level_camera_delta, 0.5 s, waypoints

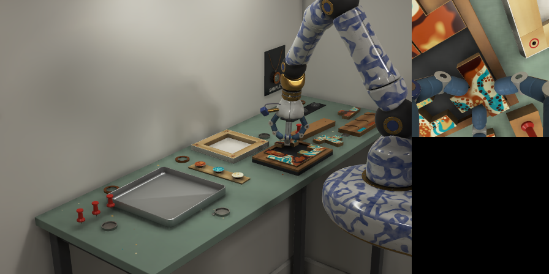R 235 769 1889, -5 100 8, 15 -7 99, 33, tips 0 -24 132, 22 14 134, -21 11 133. Base. Camera 804, -1 37 93, 100 3 0

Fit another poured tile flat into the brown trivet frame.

R500513502500500500485t500502499i494496498m504499498 B500500500
